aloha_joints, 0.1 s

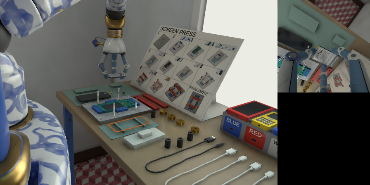R joints -110 -61 -126 78 -51 65 65, 490 -360 75, 1 -1 -100, 25 -97 1, 50, tips 0 -32 146, 29 16 146, -29 17 146. Torso joints 526. Base. Camera -441 -117 359, 88 -33 -35, -33 -94 6
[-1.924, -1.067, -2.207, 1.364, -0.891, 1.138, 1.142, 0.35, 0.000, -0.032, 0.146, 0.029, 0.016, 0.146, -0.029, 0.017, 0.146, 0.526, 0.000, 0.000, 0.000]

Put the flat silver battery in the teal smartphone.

[-1.770, -0.961, -2.176, 1.631, -0.894, 1.043, 1.190, 0.25, 0.000, -0.029, 0.145, 0.024, 0.013, 0.145, -0.023, 0.014, 0.145, 0.527, 0.000, 0.000, 0.000]
